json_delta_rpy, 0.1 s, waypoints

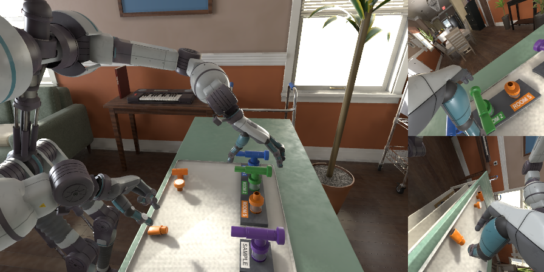R 457 -196 89, 64 0 -77, 0 100 0, 25, tips 21 27 153, 22 89 155, 9 54 92. L 767 29 139, 3 -1 -100, -100 9 -3, 119, tips 22 28 144, 30 -143 145, 5 -144 146. Base. Camera 702 -713 592, -14 89 -43, 99 14 -3

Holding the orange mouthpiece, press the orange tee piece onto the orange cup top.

{"right": {"position": {"x": 1.7, "y": -0.1, "z": -13.4}, "rotation": {"roll": -0.2, "pitch": 0.2, "yaw": -0.5}, "grip": 0.20, "thumb": {"thumb_x": 0.3, "thumb_y": 0.4, "thumb_z": 0.2}, "index": {"index_x": -0.1, "index_y": 0.4, "index_z": 0.2}, "middle": {"middle_x": -0.1, "middle_y": 0.1, "middle_z": -0.6}}, "left": {"position": {"x": -1.0, "y": 0.2, "z": 17.3}, "rotation": {"roll": 0.3, "pitch": 1.0, "yaw": 0.0}, "thumb": {"thumb_x": -0.9, "thumb_y": -0.7, "thumb_z": 0.1}, "index": {"index_x": -0.2, "index_y": 0.5, "index_z": 0.0}, "middle": {"middle_x": 0.1, "middle_y": 0.0, "middle_z": -0.8}}, "base": {"forward": -0.1, "left": 0.0, "turn_left": 0.0}}
